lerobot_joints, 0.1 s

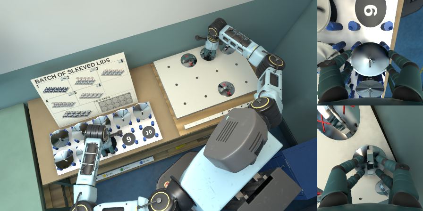R joints 41 61 -41 75 66 -86 57, 496 -477 876, 3 -4 -100, 62 -79 5, 25, tips 19 -21 131, 19 21 131, -19 21 131, -19 -21 131. L joints 60 57 -76 104 72 -82 24, 455 254 870, 0 -1 -100, -93 37 0, 76, tips 19 45 131, 19 -47 131, -19 -47 131, -19 46 131. Torso joints 732. Base. Camera 102 237 2057, 27 -24 -93, -66 -75 0
{"right_j1.pos": 40.9, "right_j2.pos": 61.1, "right_j3.pos": -41.5, "right_j4.pos": 75.2, "right_j5.pos": 65.8, "right_j6.pos": -86.1, "right_j7.pos": 57.0, "right_grip.pos": 23, "right_thumb_x.pos": 18.8, "right_thumb_y.pos": -20.9, "right_thumb_z.pos": 130.9, "right_index_x.pos": 18.6, "right_index_y.pos": 20.6, "right_index_z.pos": 131.2, "right_middle_x.pos": -18.6, "right_middle_y.pos": 20.6, "right_middle_z.pos": 131.0, "right_ring_x.pos": -18.6, "right_ring_y.pos": -20.7, "right_ring_z.pos": 131.1, "left_j1.pos": 59.9, "left_j2.pos": 57.2, "left_j3.pos": -75.9, "left_j4.pos": 103.5, "left_j5.pos": 71.9, "left_j6.pos": -82.1, "left_j7.pos": 23.7, "left_grip.pos": 68, "left_thumb_x.pos": 18.8, "left_thumb_y.pos": 45.3, "left_thumb_z.pos": 130.9, "left_index_x.pos": 18.6, "left_index_y.pos": -46.7, "left_index_z.pos": 131.2, "left_middle_x.pos": -18.6, "left_middle_y.pos": -47.0, "left_middle_z.pos": 131.1, "left_ring_x.pos": -18.6, "left_ring_y.pos": 45.9, "left_ring_z.pos": 131.0, "t1.pos": 731.6, "forward.pos": 0.0, "left.pos": 0.0, "turn_left.pos": 0.0}

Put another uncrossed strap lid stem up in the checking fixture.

{"right_j1.pos": 40.9, "right_j2.pos": 61.1, "right_j3.pos": -41.5, "right_j4.pos": 75.3, "right_j5.pos": 65.8, "right_j6.pos": -86.1, "right_j7.pos": 57.1, "right_grip.pos": 17, "right_thumb_x.pos": 18.8, "right_thumb_y.pos": -15.9, "right_thumb_z.pos": 131.0, "right_index_x.pos": 18.6, "right_index_y.pos": 15.6, "right_index_z.pos": 131.2, "right_middle_x.pos": -18.6, "right_middle_y.pos": 15.6, "right_middle_z.pos": 131.0, "right_ring_x.pos": -18.6, "right_ring_y.pos": -15.7, "right_ring_z.pos": 131.1, "left_j1.pos": 59.9, "left_j2.pos": 57.2, "left_j3.pos": -75.9, "left_j4.pos": 103.6, "left_j5.pos": 71.9, "left_j6.pos": -82.1, "left_j7.pos": 23.7, "left_grip.pos": 55, "left_thumb_x.pos": 18.8, "left_thumb_y.pos": 40.3, "left_thumb_z.pos": 130.9, "left_index_x.pos": 19.6, "left_index_y.pos": -39.7, "left_index_z.pos": 131.2, "left_middle_x.pos": -17.6, "left_middle_y.pos": -40.0, "left_middle_z.pos": 131.1, "left_ring_x.pos": -17.6, "left_ring_y.pos": 38.9, "left_ring_z.pos": 131.0, "t1.pos": 731.7, "forward.pos": 0.0, "left.pos": 0.0, "turn_left.pos": 0.0}
